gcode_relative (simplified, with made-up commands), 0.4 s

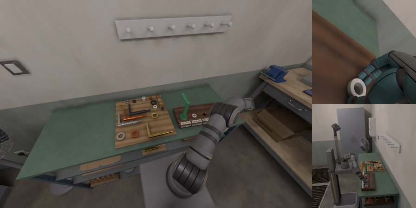R 374 -521 55, 0 -2 -100, 90 -44 1, 31, tips 12 17 104, 18 61 105, 3 60 106. Base. Camera 16 137 689, 65 -18 -73, -26 -97 0

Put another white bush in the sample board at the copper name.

G91 G1 X0.5 Y2.5 Z21.7 A0.0 B0.0 C0.0 S49.1
M100 (thumb) 0.0 -7.6 0.0
M100 (index) 0.0 7.3 0.0
M100 (middle) 0.0 9.6 0.0
